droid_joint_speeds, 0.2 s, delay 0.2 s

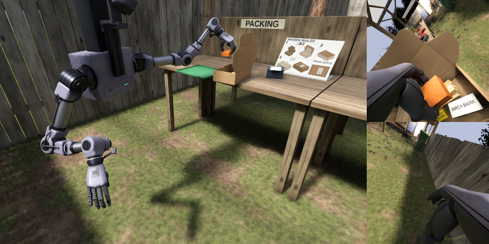R joints -21 26 129 -8 -80 59, 361 -410 650, 7 0 -100, 74 -67 5, 96, tips 15 -12 123, 26 105 124, 5 106 125, -16 106 122, -40 102 103. L joints 76 59 59 39 -102 -41, 455 758 1062, 6 25 -97, -100 6 -4, 50, tips 15 -13 124, 23 -78 126, 5 -78 125, -12 -43 56, -28 -40 51. Torso joints 233. Base. Camera 976 -760 1332, -46 75 -48, 86 51 -3

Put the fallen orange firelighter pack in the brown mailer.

[0.00, 0.00, 0.00, 0.00, 0.00, 0.00, 0.00, 0.000, 0.000, 0.000, 0.000, 0.000, 0.000, 0.000, 0.000, 0.000, 0.000, 0.000, 0.000, 0.000, 0.000, 0.000, 0.09, -0.04, -0.32, -0.06, 0.02, -0.21, 0.63, 0.000, 0.000, 0.000, 0.000, 0.000, 0.000, 0.000, 0.000, 0.000, 0.000, 0.000, 0.000, 0.000, 0.000, 0.000, 0.000, 0.000, 0.000, 0.00]
